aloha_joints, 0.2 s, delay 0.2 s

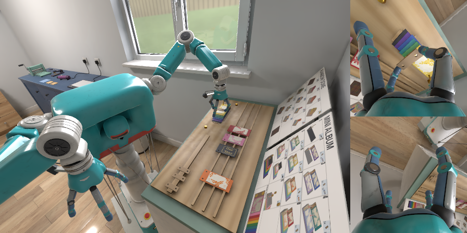R joints 88 46 -47 98 -84 115 162, 456 -163 208, -1 -1 -100, 0 100 -1, 126, tips 0 -73 123, 72 0 123, 0 72 123, -72 0 123. L joints 40 128 -59 122 113 -60 27, 273 541 81, -1 0 -100, -94 -35 0, 55, tips 0 35 123, 90 0 114, 0 -34 123, -90 0 114. Torso joints 324. Base. Camera 814 -109 611, -70 44 -56, 60 79 -13
[0.702, 2.240, -1.033, 2.123, 1.978, -1.046, 0.477, 0.44, 0.000, 0.035, 0.123, 0.090, 0.000, 0.114, 0.000, -0.034, 0.123, -0.090, 0.000, 0.114, 1.530, 0.798, -0.814, 1.705, -1.468, 2.007, 2.820, 1.00, 0.000, -0.073, 0.123, 0.072, 0.000, 0.123, 0.000, 0.072, 0.123, -0.072, 0.000, 0.123, 0.324, 0.000, 0.000, 0.000]

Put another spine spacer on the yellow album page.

[0.711, 2.291, -1.238, 1.890, 2.111, -1.010, 0.086, 0.32, 0.000, 0.032, 0.122, 0.093, 0.000, 0.111, 0.000, -0.030, 0.122, -0.090, 0.000, 0.114, 1.530, 0.799, -0.814, 1.705, -1.468, 2.007, 2.820, 1.00, 0.000, -0.073, 0.123, 0.072, 0.000, 0.123, 0.000, 0.072, 0.123, -0.072, 0.000, 0.123, 0.324, 0.000, 0.000, 0.000]
